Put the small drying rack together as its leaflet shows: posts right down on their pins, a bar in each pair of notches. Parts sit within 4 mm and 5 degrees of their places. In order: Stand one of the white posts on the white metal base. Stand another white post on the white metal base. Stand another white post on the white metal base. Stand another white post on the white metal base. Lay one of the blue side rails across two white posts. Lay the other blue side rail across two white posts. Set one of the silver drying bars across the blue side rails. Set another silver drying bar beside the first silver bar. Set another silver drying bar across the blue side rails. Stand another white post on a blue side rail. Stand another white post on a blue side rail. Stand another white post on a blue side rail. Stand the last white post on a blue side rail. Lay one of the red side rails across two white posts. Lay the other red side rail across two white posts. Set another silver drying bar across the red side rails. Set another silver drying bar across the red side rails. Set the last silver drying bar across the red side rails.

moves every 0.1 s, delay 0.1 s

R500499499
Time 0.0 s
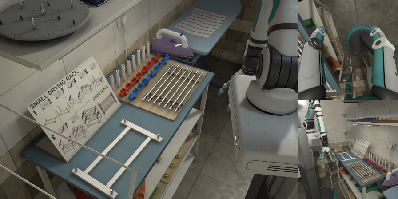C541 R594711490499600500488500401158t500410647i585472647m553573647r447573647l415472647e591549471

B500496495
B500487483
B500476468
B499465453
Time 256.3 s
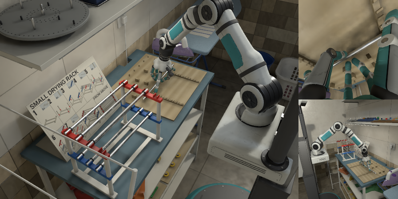C541 R508754580485598508414483548020t500482646i612463629m510515646r489514646l388464630e558620514

hold
R500500500t500504500m498497500r503496500
Rt500504500m498496500r503496500
R501499499t500499501r500500499
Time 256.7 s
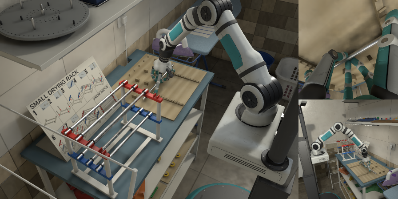C541 R508755580485598508414483548012t500486647i612463629m508512646r492511647l389464631e558621515

Rt500499500m498496500r499500499
Rt500505497m498497498r503495497
Rt500513493i497501502m495492494r507490494l501500501
R501498499t500519489i494502505m491488490r511485491l504501503
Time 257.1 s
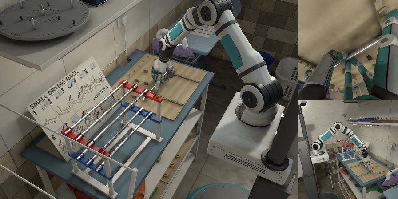C541 R508755580485598508414483548009t500487646i612463630m507510646r493510646l389464631e558621515

R501492499t500519488i494502505m491487489r510485489l507502506
R501484498i494502505m491487490l507502506
R500475492499500500500i494502505l506502505
R498467485498500500500i494502505m492488492l505502504
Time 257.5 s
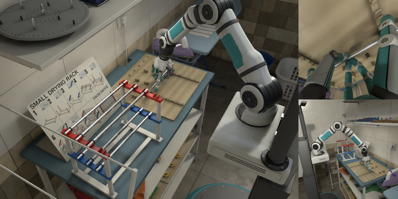C541 R508749578485599508414483548007t500488646i604466636m506509645r494509646l396466637e559617512

R497459478497501500500i494502504
R496455472497501501500i494502504
R496454470496501501500
R496455469496500500500i495502503l501500501
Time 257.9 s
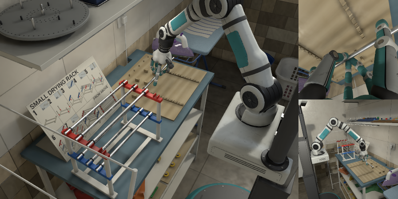C541 R506730567484599504415484550007t500488646i598468641m506509645r494509646l399468640e564605500

R496455469496500500500
R496455469496501501500
R496456467496501501500i497501502m493488492
R496457466496500500500
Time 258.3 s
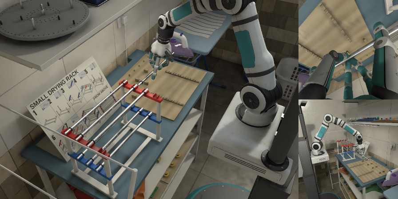C541 R504711553483598499416486552007t500488646i594469643m506509645r494509646l400468640e571596487

R495459465496500500500
R494461463496501500500
R493463462497501499500i501500499r510485489
R493464461498500499500
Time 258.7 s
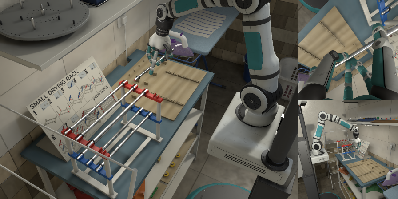C541 R501694537483598495416488553007t500488646i592470644m506509645r494509646l400468640e578590475

R492467459498500499500
R492469456499500498500i498501501
R491472454499500498500
R490475453499501498500
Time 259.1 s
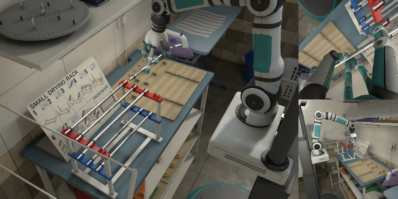C541 R497680518486599494416491553007t500488646i592470644m506509645r494509646l400468640e585587465

R489479452500501498500
R489483451500500497500
R489488449500500497500
R488493449501501498500
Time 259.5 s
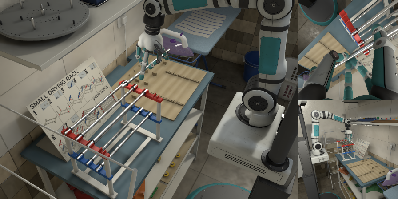C541 R491673496490599496416494554007t500488646i591471645m506509645r494509646l400468640e589586460

R488499448500501498500
R489504448500500497500i499500500m494489492
R489509449500500497500
R488513451501500497500
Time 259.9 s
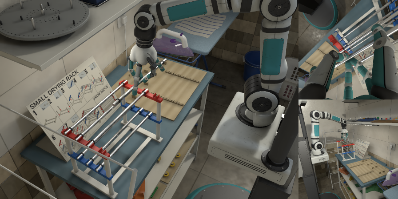C541 R486675473494600497417496555007t500488646i590471645m507509645r494509646l400468640e587586458

R488516452501500498500
R489518452500500498500
R490519455500500498500
R490518459500500498500
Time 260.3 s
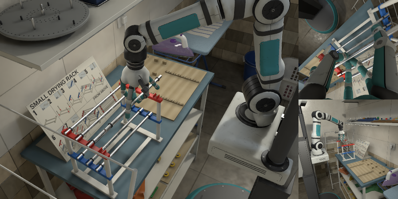C541 R480683452498600500417499555007t500488646i590471645m507509645r494509646l400468640e578588455

R493516468i499500500m494489493r510484488
R496513478500501499500
R499507490
R501502498
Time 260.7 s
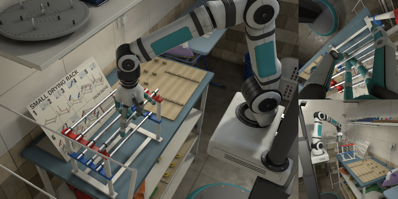C541 R477689441501600501417500556007t500488646i589471645m507509645r494509646l400468640e572589453

hold
hold
hold
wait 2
R502499502
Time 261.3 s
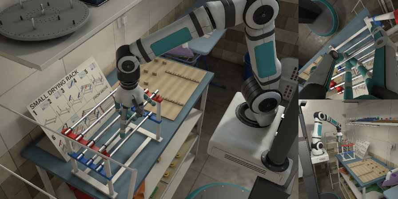C541 R478689441500600500417500556007t500488646i589471645m507509645r494509646l400468640e572589453

hold
Rt501518489m494490494
hold
hold
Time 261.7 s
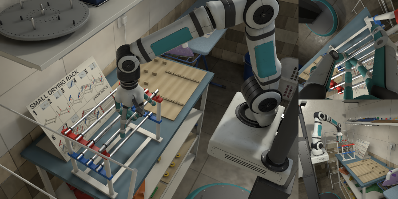C541 R478689441500600500417500556007t500488646i589471645m507509646r494509646l400468640e572589453

R501502502500499500500t501518488r510483487
R501504503
R501505502
R501505501t501518488
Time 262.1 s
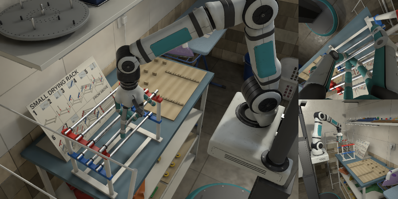C541 R478690442500600500417500555007t500488646i589471645m507509646r494509646l400468640e571590453

R502506501t501518488
R502507501t501518488m495490493
R501507501t501518488
R501506500t501518488
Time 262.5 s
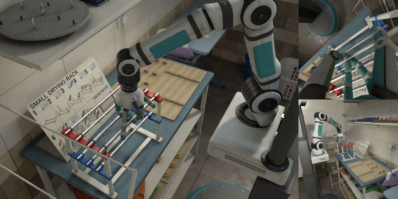C541 R478694442500600500417500555007t500488646i589471645m507510646r494509646l400468640e570590453

Rt501518488m495490494
R502502500t501518488
Rt502517488
Rt502517488
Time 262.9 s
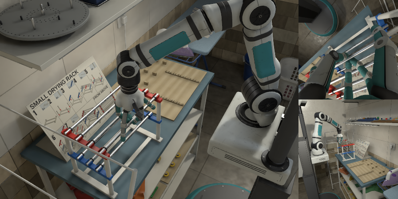C541 R478695442500600500417500555007t500488646i589471645m507510645r495509646l400468640e570590453

Rt501513492m496492496r507487491
Rt500505498m499497499r503495498
R502501501t500500501m500501500r500501500
Rt500499500r500501500
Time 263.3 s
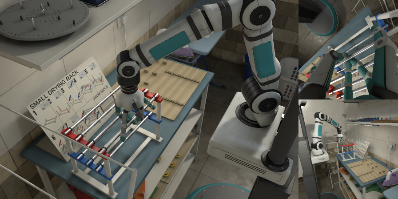C541 R477694442500600500417500555008t500487646i589471645m507510646r494510646l400468640e570590453

Rm501501499r500501499
Rt500500499r499500499
Rt500498499i502500499m502502499r498502499l499500499
Rt500497499m502503500r498503500
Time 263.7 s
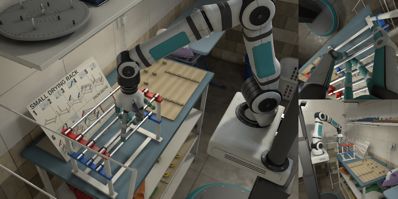C541 R478695442500600500417500555012t500485646i589471645m508512645r493512646l400468640e570590453

R501497500r498503500
R501491500i507498497m501501501r498502501l496498497
R503485499t500497501i514495492m502502501r497503501l492497494
R512481491t500494501i514495492m504505501r495505501l490497492
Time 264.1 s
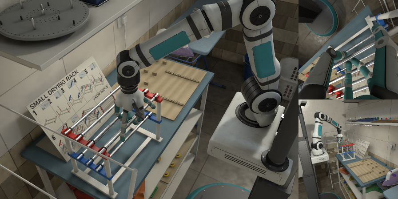C541 R478693442500600500417500555018t500483645i594470643m510514646r491514646l398467638e571590453

R521478482t500491501i513496491m506508501r493507501l492498493
R530480474500500501500t500489500i510497492m507509500r493509500
R535484470t500488500i507498494m507510500r493510500l496499496
R537490468t500488500i505498496m507510500r493510500l498499498
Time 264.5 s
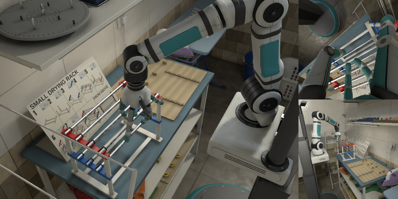C541 R487685433499600500417499555038t500472646i609465633m516522646r484522646l393465634e584587453

R538495468
R538500468
R539503468i501500499r498502500
R539504468
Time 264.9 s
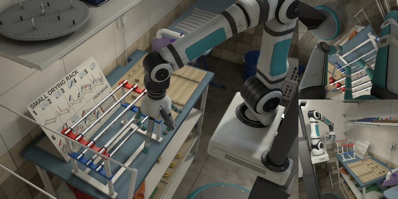C541 R503683418499600501417499555058t500462646i611464631m522530646r479530647l393465634e594586454

R538505469
R538505469
R538505469
R536504470499500499500
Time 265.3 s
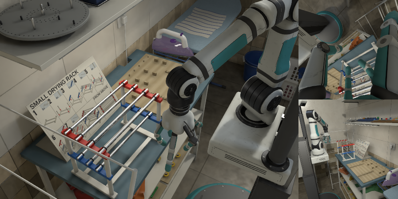C541 R520685404499600501417499555059t500462646i611464631m522530647r478531647l393465635e600586458

R533504473
R527503478
R520503484
R511501492
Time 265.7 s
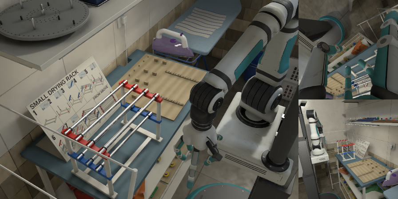C541 R533687393499600501417499555059t500462646i611464631m522530647r478531647l393465635e601586459

hold
hold
hold
hold
